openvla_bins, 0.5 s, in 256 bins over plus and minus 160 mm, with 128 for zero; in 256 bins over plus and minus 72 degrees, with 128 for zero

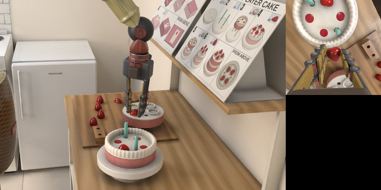R -26 46 1284, -7 91 41, -94 -20 28, 32. Base. Camera 1611, 4 -92 -38

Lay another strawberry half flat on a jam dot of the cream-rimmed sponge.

129 145 87 127 163 145 57 128 128 128
